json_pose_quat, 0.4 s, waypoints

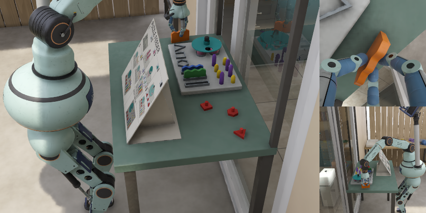R 494 396 47, 0 0 -100, -18 98 0, 17, tips 0 -18 147, 14 8 147, -13 8 147. Base. Camera 219 -1295 978, 7 77 -63, 99 -12 -3
{"arm": {"position": [0.494, 0.396, 0.047], "rotation": [0.002, -0.091, 0.996, -0.002], "gripper": 0.017, "thumb": [0.000, -0.018, 0.147], "index": [0.014, 0.008, 0.147], "middle": [-0.013, 0.008, 0.147]}, "base": [0.000, 0.000, 0.000]}

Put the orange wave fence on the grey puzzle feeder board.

{"arm": {"position": [0.493, 0.393, 0.052], "rotation": [0.002, -0.088, 0.996, -0.003], "gripper": 0.008, "thumb": [0.000, -0.014, 0.145], "index": [0.010, 0.006, 0.145], "middle": [-0.006, 0.004, 0.145]}}
